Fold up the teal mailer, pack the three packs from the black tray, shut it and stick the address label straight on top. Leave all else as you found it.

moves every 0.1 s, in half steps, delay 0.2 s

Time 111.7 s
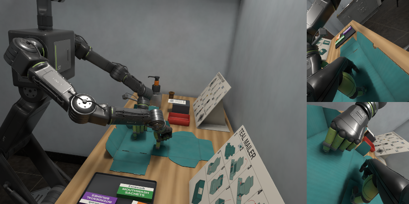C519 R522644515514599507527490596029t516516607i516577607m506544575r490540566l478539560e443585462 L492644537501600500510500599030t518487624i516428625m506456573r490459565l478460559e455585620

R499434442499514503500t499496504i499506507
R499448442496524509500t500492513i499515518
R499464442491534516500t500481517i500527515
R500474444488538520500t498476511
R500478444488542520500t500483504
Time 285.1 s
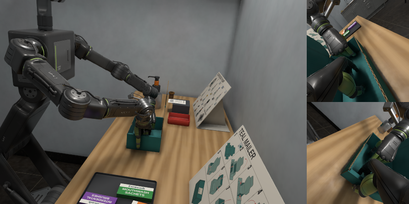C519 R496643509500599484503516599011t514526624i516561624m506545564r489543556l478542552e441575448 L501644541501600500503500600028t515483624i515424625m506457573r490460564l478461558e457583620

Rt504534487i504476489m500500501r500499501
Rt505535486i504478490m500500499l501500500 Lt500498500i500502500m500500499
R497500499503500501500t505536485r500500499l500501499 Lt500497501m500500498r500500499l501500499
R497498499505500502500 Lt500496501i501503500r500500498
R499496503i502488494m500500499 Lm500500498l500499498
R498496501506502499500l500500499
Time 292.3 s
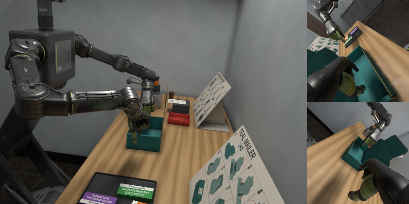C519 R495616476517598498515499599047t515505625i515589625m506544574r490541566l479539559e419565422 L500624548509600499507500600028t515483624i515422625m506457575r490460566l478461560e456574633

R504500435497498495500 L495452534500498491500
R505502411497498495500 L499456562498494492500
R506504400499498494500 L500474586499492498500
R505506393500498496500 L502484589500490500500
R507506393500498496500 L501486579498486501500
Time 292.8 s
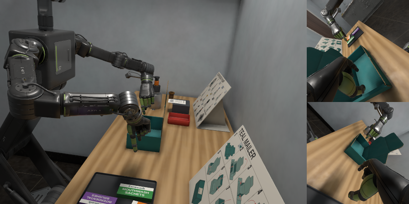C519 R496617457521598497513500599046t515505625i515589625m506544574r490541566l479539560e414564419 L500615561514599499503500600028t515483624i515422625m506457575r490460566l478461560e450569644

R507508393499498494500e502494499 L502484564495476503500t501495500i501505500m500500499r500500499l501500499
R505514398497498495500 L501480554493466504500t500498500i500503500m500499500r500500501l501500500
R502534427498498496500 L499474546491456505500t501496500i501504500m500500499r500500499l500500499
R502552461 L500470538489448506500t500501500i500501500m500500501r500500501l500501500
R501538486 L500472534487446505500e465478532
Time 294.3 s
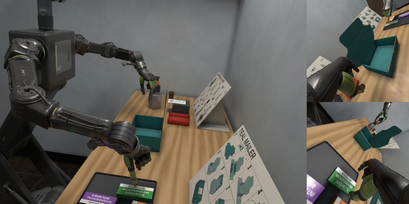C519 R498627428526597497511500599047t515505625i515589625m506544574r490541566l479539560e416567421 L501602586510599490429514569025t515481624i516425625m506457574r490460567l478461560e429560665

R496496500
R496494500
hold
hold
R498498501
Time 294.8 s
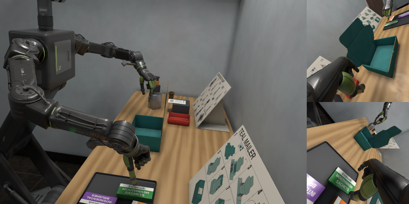C519 R498626428526597497511500599047t515505625i515589625m506544574r490541566l479539560e416567420 L501602586510599490429514569025t515481624i516425625m506457574r490460567l478461560e429560665

hold
R497512499
R495538496
R495554496
R496552497
R497544499
R497540499
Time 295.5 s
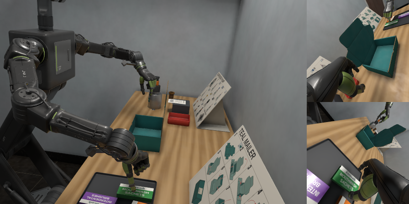C519 R498635427525597497511500599047t515505625i515589625m506544574r490541566l479539560e417571423 L501602586510599490429514569025t515481624i516425625m506457574r490460567l478461560e429560665

R498528501
R496520500t501504500i500493500
Rt502505500
Ri500494500
Rt503506500i500494500
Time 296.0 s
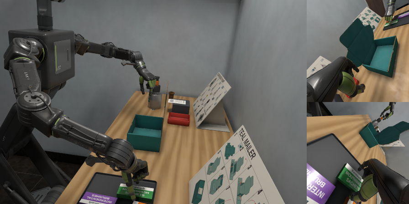C519 R497641427526596495512502599046t512503624i515585625m506544574r490541566l479539560e418573425 L501602587510599490429514569025t515481624i516425625m506457574r490460567l478461560e429560665

Rt503507501
Ri500495500
Rt503507501i500495500
hold
Ri500496500
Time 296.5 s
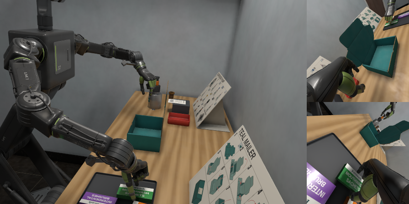C519 R498641427526596494512503599041t512504624i515578625m506544574r490541566l479539560e418573424 L501602587510599490429514569025t515481624i516425625m506457574r490460567l478461560e429560665

Rt503501500i500496500
Ri500496500
Ri500496500
Ri500496500
Rt502502501i499496500
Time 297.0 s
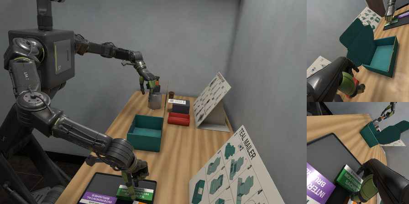C519 R498641427526596494512503599038t513504624i515572625m506544574r490541566l479539560e418573424 L501602587510599490429514569025t515481624i516425625m506457574r490460567l478461560e429560665

Ri499496500
Ri500496500
Ri500495500
Ri501495500
Rt503507500i501497499 L500498496
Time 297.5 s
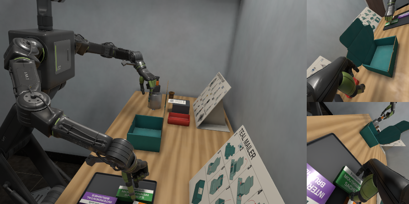C519 R498641427526596495512502599037t512503624i515567625m506544574r490541566l479539560e418573424 L501602587510599490429514569025t515481624i516425625m506457574r490460567l478461560e429560665

Rt503511500i501494498m500500499r500500498l500500499
Rt503512500i501493498m500500497r500500497l500500498
hold
Rt503509500i500495499m500500497r500500498l500501498
hold
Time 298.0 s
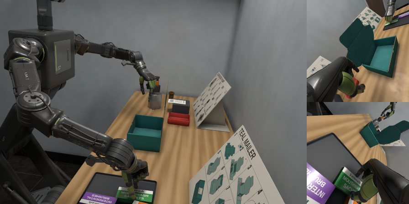C519 R498641427526596495512502599031t512507624i516562624m507544572r490541564l479539558e419573425 L501602587510599490429514569025t515481624i516425625m506457574r490460567l478461560e429560665

hold
R496478500r499500499l500500499
R496444500e490472481
R500418500t502509500i501494499e486462478
R496420500t501507500i501494499m500500499r500501499e488466481
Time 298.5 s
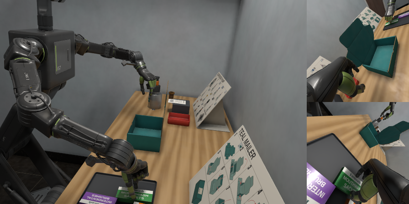C519 R498638427526597496511501599022t514513624i516558624m507544570r490541562l478540556e417570423 L501603586510599490429514569025t515481624i516425625m506457574r490460567l478461560e429560665

R494448501t500504501i499502502m500500505r500500504l501499504
Rt499504501i499502503
Rt500505501i500501502
Rt500507500i501496500
Rt500507500i501494500 L498498501
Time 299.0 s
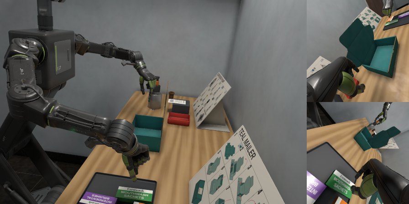C519 R497625427526597497511501599014t515521624i516557625m507543573r490540565l479539559e415566420 L501602586510599490429514569025t515481624i516425625m506457574r490460567l478461560e429559665

Rt500507500
Rt500506500i500497500
Rt500506500
Rt500506500
R489498497t500494500i499513500
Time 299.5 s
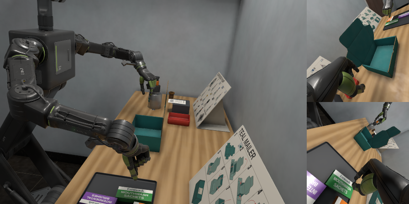C519 R497625427526597497511500599001t515532625i517552626m507544575r490540566l479539560e415566420 L501602586510599490429514569025t515481624i516425625m506457574r490460567l478461560e429559665

R477498490500502500500t500481500i499525501
R465500485t500472500i499534500
R461500482500502500500i499525499
R461500482
R464500483500502500500
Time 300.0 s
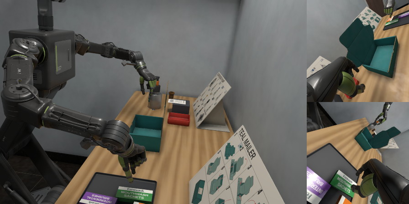C519 R493625425525597496512500599026t515518625i516574627m507544575r490540566l479539560e411565418 L501602586510599490429514569025t515481624i516425625m506457574r490460567l478461560e429559665

R463500481
R461500482500502500500
R462500484502504499500
R464500483
R464500483500502500500
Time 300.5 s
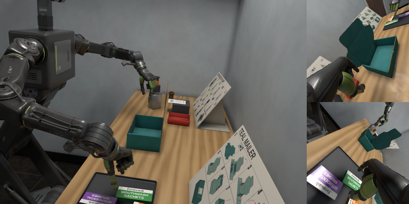C519 R482626419526597496514501599044t515506625i515587625m507544575r490540566l479539560e399563413 L501602586510599490429514569025t515481624i516425625m506457574r490460567l478461560e429559665

R463502481
R462500484500502500500
R462500484
R468500487500502500500
R485498492
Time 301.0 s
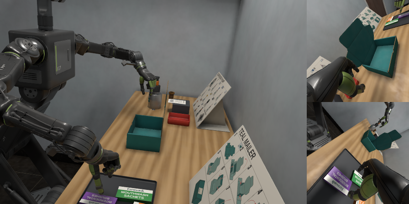C519 R472627414526597495516500599044t515506625i515587625m507544575r490540566l479539560e390559410 L501602586510599490429514569025t515481624i516425625m506457574r490460567l478461560e429559665

R496498500
hold
hold
hold
R499524503
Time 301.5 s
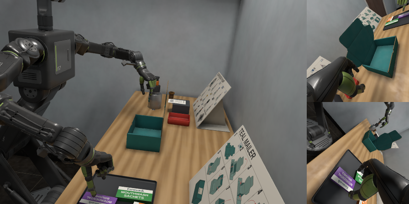C519 R470627413526597495517500599044t515506625i515587625m507544575r490540566l479539560e389558410 L501602586510599490429514569025t515481624i516425625m506457574r490460567l478461560e429560665

R499550503
R499556503
R499548503
R497542504e514516506
R496536502500500500500e514512506
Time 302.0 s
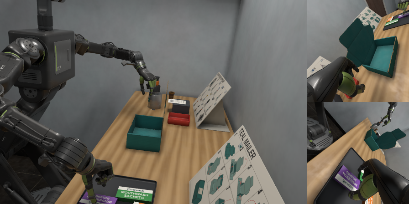C519 R470637413525597495517500599044t515506625i515587625m507544575r490540566l479539560e392564412 L501602586510599490429514569025t515481624i516425625m506457574r490460567l478461560e429560665

R499518503
hold
R498500501
Rt500503499i500494500
hold
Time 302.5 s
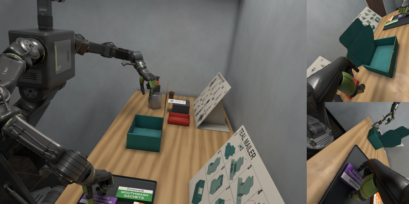C519 R470643413525597495517500599044t515506625i515587625m507544575r490540566l479539560e393565412 L501602586510599490429514569025t515481624i516425625m506457574r490460567l478461560e429559665

Rt500504500i500494500
Rt500505500i500495500
Rt500506500i500495500
Ri500495500
Rt500505500i500495500
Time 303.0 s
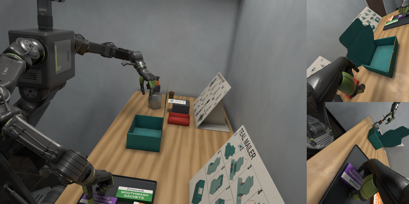C519 R470643413525597495517500599037t515509624i515579625m507544575r490540566l479539560e394565412 L501602586510599490429514569025t515481624i516425625m506457574r490460567l478461560e429559665

Rt500505500i500495500
Rt501505500i501496500m500500499l500500499
Rt502513499i502488498m500500497r500500498l500500498
Rt502521497i502480496r500500497l501500497
Rt502522497i502479495m500500497r500500497
Rt502524496i502478495m500500497r500500497l501501497
Rm500500497r500500497
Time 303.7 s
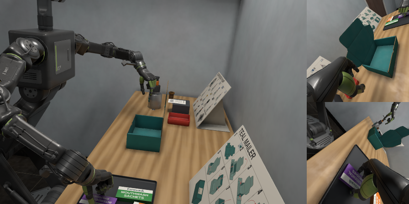C519 R470643413525597495517500599030t514514624i515574625m507544571r490540563l479539557e394565412 L501602586510599490429514569025t515481624i516425625m506457574r490460567l478461560e429559665

Rm500500497l500500498
Rm500500497r500500497l500500498
hold
R498494501m500500497r500501497l500501498
R498464501
R498430501m500500497r500501498l500501498
R498414501
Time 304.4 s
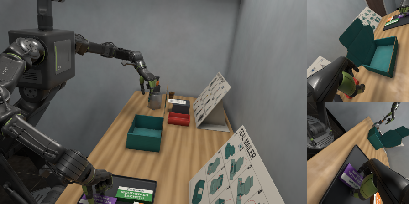C519 R470641413525597495517500599030t514514624i514574625m507544565r490541558l478540553e393564412 L501602586510599490429514569025t515481624i516425625m506457574r490460567l478461560e429559665

R498420501
R498450501m500501499r500501499l500501499
hold
hold
hold
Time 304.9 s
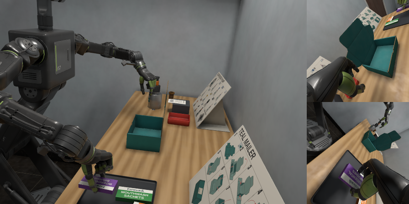C519 R470625413525597495517500599030t514514624i514574625m507545563r490542556l478542551e389558410 L501602586510599490429514569025t515481624i516425625m506457574r490460567l478461560e429559665

hold
hold
R502468517
R508444537499498498500
R517456566
R525480591501498497500
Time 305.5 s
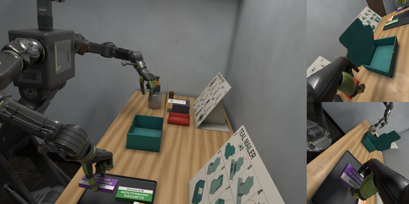C519 R470621415526597496517500599030t514514624i514574625m507545563r490542556l478542551e388556410 L501602586510599490429514569025t515481624i516425625m506457574r490460567l478461560e429559665

R530492604500496496500
R530494604500496496500
R528496605500496496500e533514507
R527496603500496496500e537516510
R527494603500496496500e543520513
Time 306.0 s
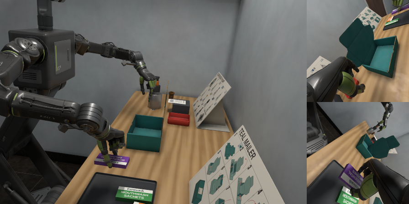C519 R478618441528596496514500599030t514514624i514574625m507545563r490542556l478542551e393559411 L501602586510599490429514569025t515481624i516425625m506457574r490460567l478461560e429560665

R528494605500496496500e550524519
R530496604500496496500e555526523
R529496602500496496500e560524527
R526496601500496496500e561522531
R524496605e564522536
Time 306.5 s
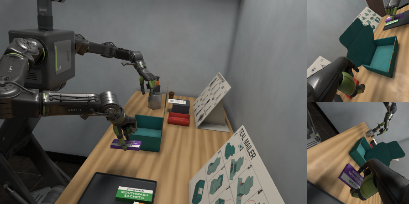C519 R486617466532595497510500599030t514514624i514574625m507545563r490542556l478542551e404564415 L501602586510599490429514569025t515481624i516425625m506457574r490460567l478461560e429559665

R521496604500498500500e564520541
R518498603501498502500e565518547
R517500604502500504500
R515500605500500504500t501523496r499501500
R514500603
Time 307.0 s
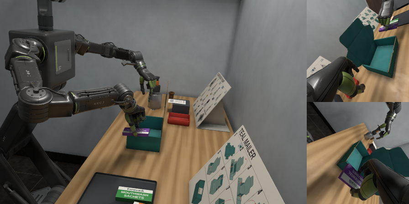C519 R494617498532595498508500600030t514514624i514574625m507545563r490542556l478542551e425570428 L501602587510599490429514569025t515481624i516425625m506457574r490460567l478461560e429559665

R515498605501500502500
R515500605502500504500
R515502605500500504500
R515502601e550502582
R514510590501500502500e540502576
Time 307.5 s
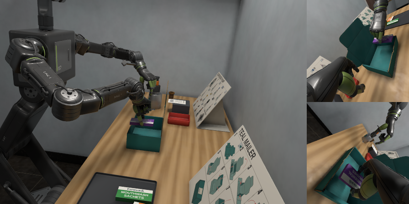C519 R499618527527596498508500600030t514514624i514574625m507545563r489543556l478542551e442574448 L501602587510599490429514569025t515481624i516425625m506457574r490460567l478461560e429559665

R514542561
R512574527
R510588506502500499500
R506584499
R503566496
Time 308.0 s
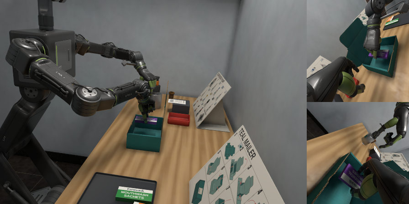C519 R504630544525597498508500600030t514514624i514574625m507545563r489543556l478542551e446580463 L501602587510599490429514569025t515481624i516425625m506457574r490460567l478461560e429559665

R499548498
R497524499
hold
R498498496
R498498496
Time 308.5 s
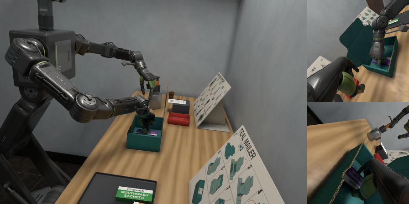C519 R505644544526597498508500600030t514514624i514574625m507545563r489543556l478542551e444585466 L501602587510599490429514569025t515481624i516425625m506457574r490460567l478461560e429559665

Rt501518497i503484497
Rt500506499i501494499
Rt500499500i500501500
Rt500497500i499503500
Rt500495500i499505500
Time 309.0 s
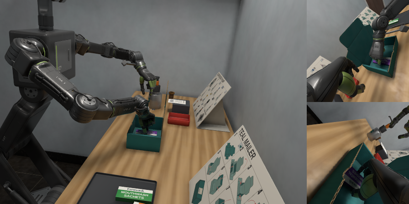C519 R505644544526597498508500600032t514513624i515575625m507545563r489543556l478542551e444585465 L501602587510599490429514569025t515481624i516425625m506457574r490460567l478461560e429559665

Rt501493500i500510500m500499505r500498503l501498504
Rt501496500i501508500m500498507r501497504l500499503
Rt501499500m500499509r500498506l501498506
R497492499
R496468497t500501500m500501504r500500503l500500503
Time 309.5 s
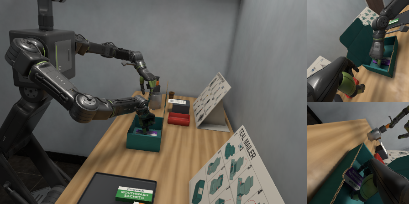C519 R505644544526597498508500600043t514507624i515586625m507543568r490540559l478540554e444585465 L501602587510599490429514569025t515481624i516425625m506457574r490460567l478461560e429559665

R496438497i500499500r500500502l500500502
R492412497r500500502l500500502e517458480
R486402494r500500502
R482416474r500500502
R481440447499500498500m500500501
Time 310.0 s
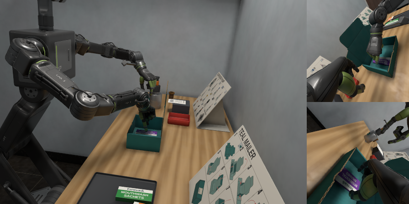C519 R504629544526596498508500600042t515508624i515585625m507544574r490540564l478539559e447577461 L501602587510599490429514569025t515481624i516425625m506457574r490460567l478461560e429559665

R481468417
R481488399501500497500
R482496392500500496500
R480496393500500496500
R481494395500500496500e445482430
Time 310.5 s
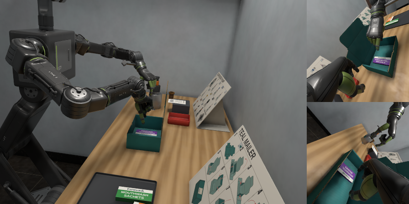C519 R499618525529596498508500600042t515508624i515585625m507544574r490540566l478539559e437574441 L501602587510599490429514569025t515481624i516425625m506457574r490460567l478461560e429559665

R480494393
R482494392499500498500
R483496396500502496500t500497500i500504500
R488496396501512497500
R494498399500522500500
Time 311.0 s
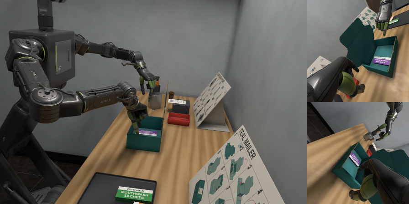C519 R494617496532595497508500600042t515508624i515585625m507544574r490540566l478539559e420569424 L501602587510599490429514569025t515481624i516425625m506457574r490460567l478461560e429560665

R501500400500536500500
R508500403501548502500
R510500404503556501500e458476477
R514500407503558501500
R513500405501558502500
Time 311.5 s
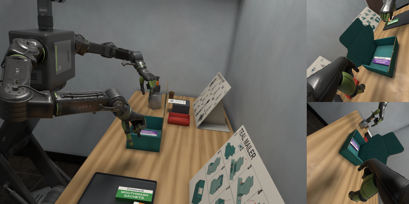C519 R494617468530595488539499592046t515505624i515589625m507544574r490540566l478539559e405564415 L501602586510599490429514569025t515481624i516425625m506457574r490460567l478461560e429560665

R515502404502558504500
R514500407504556503500
R513500405501556502500
R513500405501556502500
R515500404501558502500
